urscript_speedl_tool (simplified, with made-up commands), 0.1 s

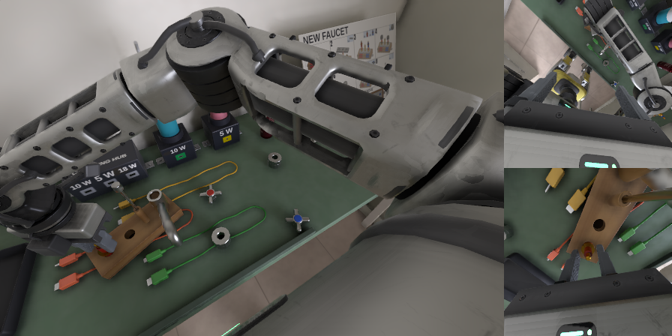R -295 402 140, 1 100 -1, 100 -1 -1, 32. L -172 20 78, 0 100 1, 48 -1 88, 110. Base. Head -30 50. Camera 463, 0 77 64, 100 0 0

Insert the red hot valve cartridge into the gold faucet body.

right: speedl(in_tool([0.000, 0.000, 0.018, 0.00, 0.00, 0.00]), a=5)
right: rq_move(181)
left: speedl(in_tool([0.000, 0.000, 0.000, 0.00, 0.00, 0.00]), a=5)
left: rq_move(0)
set_base([0.000, 0.000, 0.00])
set_head([0.00, 0.00])
